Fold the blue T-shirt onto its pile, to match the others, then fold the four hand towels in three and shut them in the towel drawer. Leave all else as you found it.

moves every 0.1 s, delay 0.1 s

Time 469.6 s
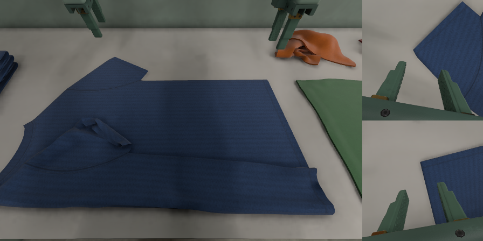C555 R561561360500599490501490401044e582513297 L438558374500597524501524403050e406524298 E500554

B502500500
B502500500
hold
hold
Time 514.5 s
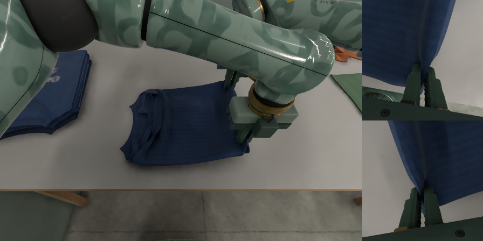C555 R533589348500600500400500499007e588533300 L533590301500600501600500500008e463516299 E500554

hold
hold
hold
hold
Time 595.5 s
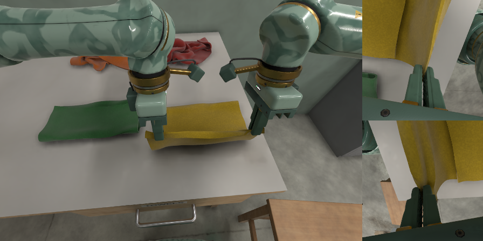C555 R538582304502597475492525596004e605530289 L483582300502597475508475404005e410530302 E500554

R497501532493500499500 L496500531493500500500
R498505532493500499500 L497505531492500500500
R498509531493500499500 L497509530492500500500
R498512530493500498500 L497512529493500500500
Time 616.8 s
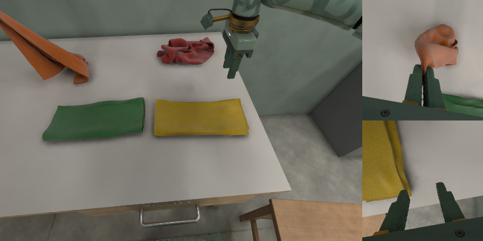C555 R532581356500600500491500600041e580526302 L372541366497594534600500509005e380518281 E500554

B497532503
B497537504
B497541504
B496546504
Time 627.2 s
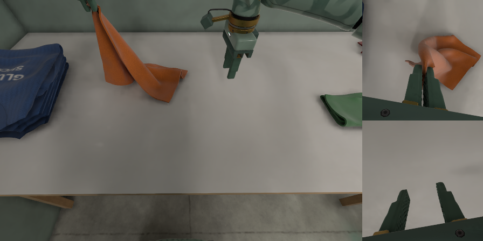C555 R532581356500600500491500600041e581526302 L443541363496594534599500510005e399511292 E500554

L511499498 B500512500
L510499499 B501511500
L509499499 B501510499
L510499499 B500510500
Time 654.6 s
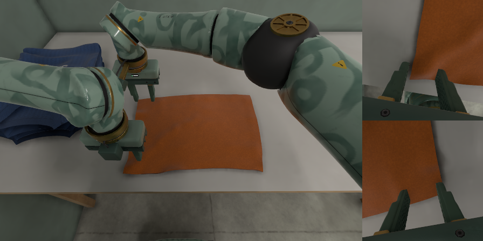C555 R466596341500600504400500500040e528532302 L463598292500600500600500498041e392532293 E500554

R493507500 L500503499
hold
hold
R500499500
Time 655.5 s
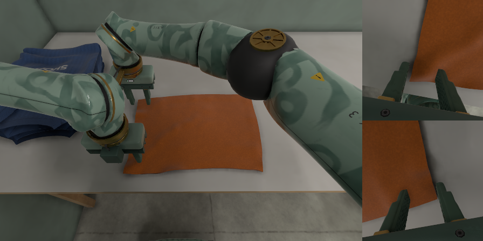C555 R463600342500600505400500500040e523535300 L463600291500600500600500501041e391533293 E500554

R500513500 L500514500
R500512499 L500513499
R500509499 L500510499
hold
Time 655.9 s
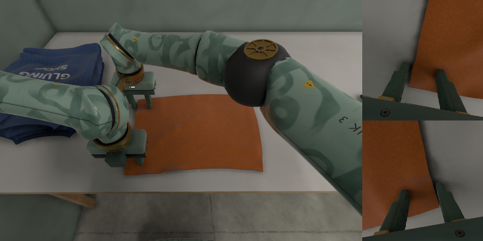C555 R463605342500600505400500500041e522539299 L463606291500600500600500501041e392537293 E500554

hold
R500503500 L500502500
L500502500500500500500
hold
R500503500500499501493 L500502500500500500493
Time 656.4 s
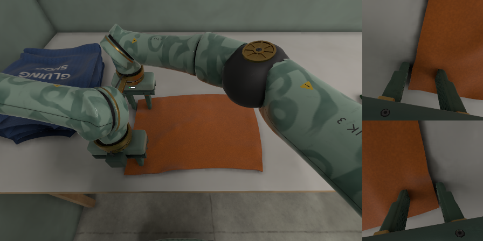C555 R463605342501600505400501500040e522539299 L463606291500600500600500501040e391538293 E500554

hold
hold
R499503500500500500493 L499502500500500501493
hold
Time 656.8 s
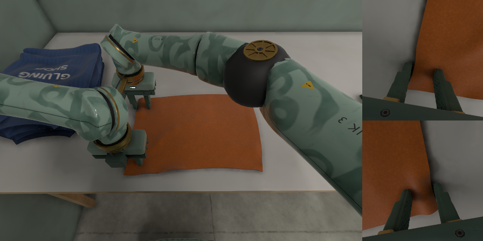C555 R463605342500600505400500499034e522539300 L463606291501600500600499501033e391538293 E500554

R499503500500500501493 L499502500500500501493
hold
R499503500499500501493 L499502500500500500493
hold
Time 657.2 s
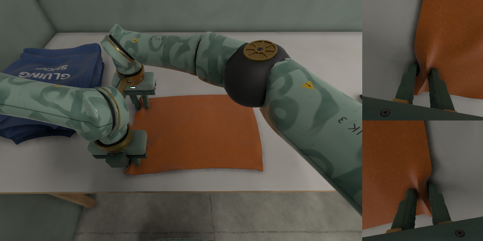C555 R463605342500600505400500499020e522539300 L463606291500600501600500501020e391538293 E500554

R499503499500500500495 L498502500500500501495
hold
R499503500500500500497 L499502499499500501497
hold
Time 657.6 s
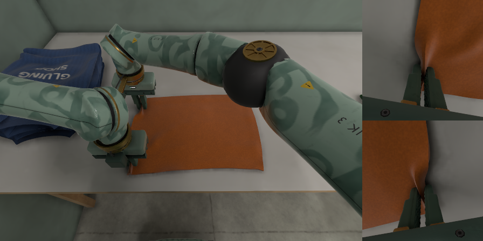C555 R463605342500600505400500500005e522539299 L463606291500600501600500501005e391538293 E500554

L499502500500500500500
hold
R500503500500500501497
hold
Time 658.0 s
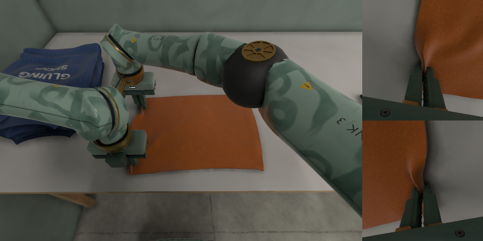C555 R463605342501600505400501500005e522539299 L463606291500600500600500501005e391538293 E500554

hold
R501496500499500501500 L501495500500500502500
R504488501498500503500 L503487500500500504500
R507477502497500506500 L507476500500500506500e519478511
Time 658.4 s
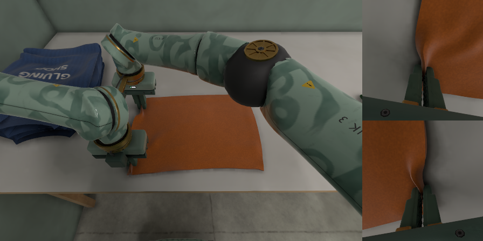C555 R464604342499600504400499499005e525538300 L463604291499600500600501501005e394535294 E500554

R511469501497500507500 L510469500500500507500
R514469502497500508500 L514469500499500508500
R518473503498500509500 L518473500499500508500
R523478503499500509500 L523478500500500509500
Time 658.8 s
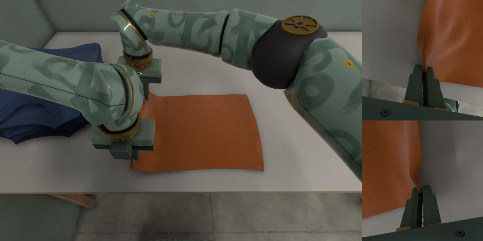C555 R468593343490599501401490500004e534533304 L467594292490599500599510501005e402525298 E500554

R528482502499500509500 L527482500500500509500
R530487502499500509500 L530487500500500509500
R532491502499500509500 L531491501500500508500e548488505
R532496502500500509500 L531496501500500508500
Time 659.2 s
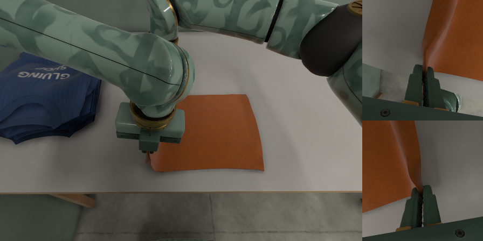C555 R480585344475597500403475500004e558531307 L480585292475597500597525501005e427513302 E500554

R532500502500500509500 L531501500500500508500
R531505502500500508500 L531505500500500509500
R530509503499500509500 L530508500500500509500
R529514503499500509500 L528513500500500508500
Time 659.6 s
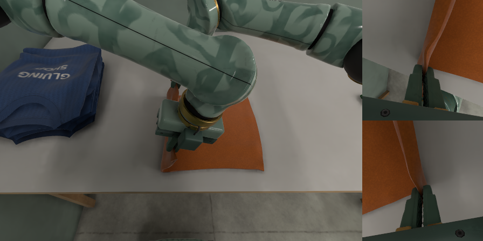C555 R493585345465594500406465500004e572534305 L492586292464593499593536501005e443511302 E500554

R527517502500500509500 L525518501501500509500
R522521502500500510500 L520522501501500509500e542519492
R517524503500500511500 L516524500500501509500e535525493
R511522503500500509500 L510522500500501508500e525526495
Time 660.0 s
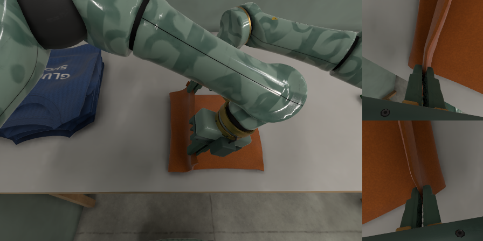C555 R505594346450587499413450500004e588546299 L503594293450587500587550501005e466519298 E500554

R506516502500500506500 L506517500500500506500e515523497
R502509501500500503500 L502509499500500503500e507514499
hold
hold
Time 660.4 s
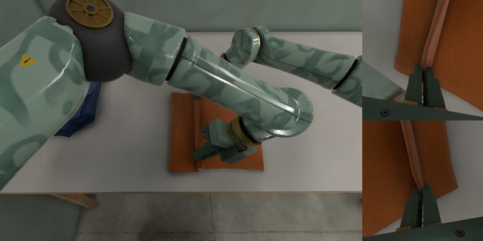C555 R507600347444583499417444500004e590551297 L506600293444583500583556500005e471525297 E500554

L499500499
R500499500501500500515 L499500499500500500515
hold
hold
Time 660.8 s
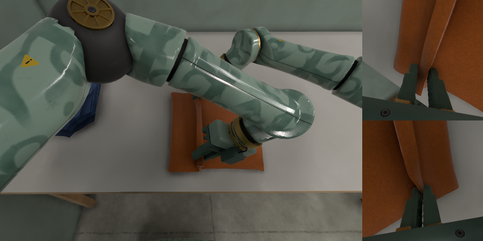C555 R507600347444583500417444499019e590551297 L506600293444583500583556500020e471525297 E500554

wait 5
L499500499
hold
hold
hold
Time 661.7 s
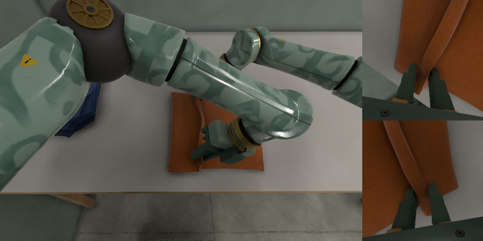C555 R507600347444583500417444499019e590551297 L506600293444583500583556500020e470525297 E500554

R503499500500500497521 L503500500500500497521
R507499500500500494500 L506500500500500494500
R510500499500500490500 L509500499500500490500
R512500499500500487500 L513500499500500487500
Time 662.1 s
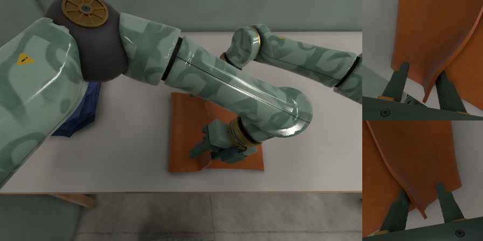C555 R509600347449586500414449499040e590549298 L507601293449586500586551500041e469525298 E500554

R514500500500500485500 L515500500500499485500
R516499500500500485500 L516499500500499485500
R518497500500500486500 L517497500500500486500
R520495499500500486500 L519495500500501486500e489510505
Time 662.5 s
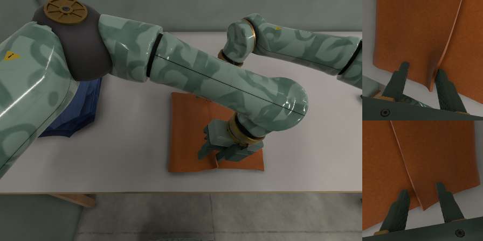C555 R516600347468595500405468500040e588542300 L514600293468595500595532501041e463528301 E500554

R522492499500500487500 L522493499500500487500e493509503
R525490500500500488500 L524490499500500488500e498506501
R529487500500500489500 L526488500501500490500
R531487500500500491500 L526487500501500491500
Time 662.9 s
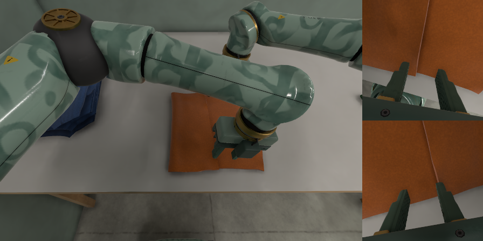C555 R526597347486599500401486500040e587535300 L524597293486599500599514501041e460531302 E500554

R532491499500500492500 L526491500500500493500
R531497499500499494500 L526498500500500495500
R531504499500500495500 L525504500500500497500
R529508499500500496500 L523508500
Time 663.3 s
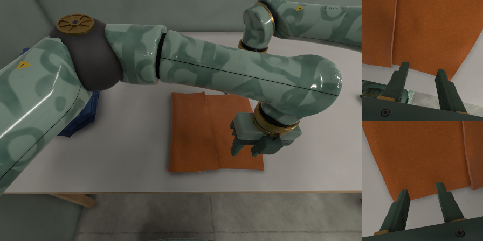C555 R540594347496600500400496499040e592530298 L535595293495600500600505501041e465532300 E500554

R524509499500500497500 L518508500e516517492
R517506500500500498500 L513505500e511520494
R509503500 L507503499e505513497
hold
